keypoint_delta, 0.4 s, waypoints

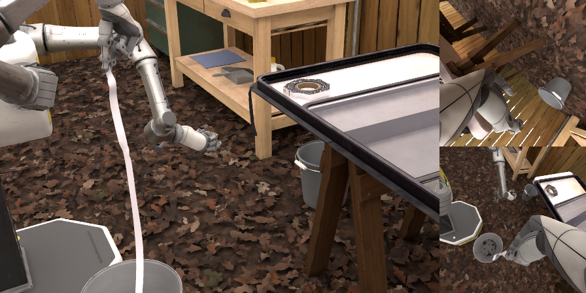R -270 374 1143, -29 91 -30, 47 41 78, 0, tips 17 40 136, 19 53 135, 7 49 68, -12 46 60. L -79 862 1737, 48 21 85, -77 -35 52, 39, tips 12 -13 134, 16 -89 136, 7 -47 80, -11 -44 71. Camera 1472, -2 46 89, 100 5 0

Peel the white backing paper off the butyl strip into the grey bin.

R481501534490495498491500506t506543478i508463477m500500500 L500500500497499502504502497t500500500i500499499m500500500r500500500
